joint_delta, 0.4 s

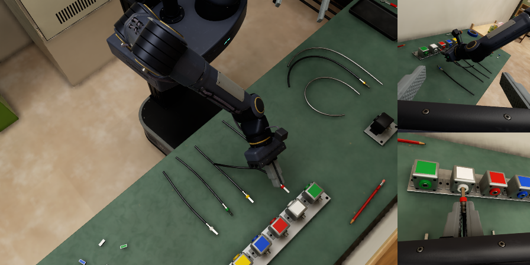R joints 7 47 10 105 47 -44 106, 625 -246 921, 76 -27 -59, -8 -94 32, 7. L joints 2 2 -8 127 73 58 67, 398 93 1149, 39 -89 -25, -85 -45 26, 110. Torso joints 538. Camera 696 -573 1859, -33 28 -90, 74 68 -5

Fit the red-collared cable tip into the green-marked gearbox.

R384620474428580359425493 L500499500500500501500500
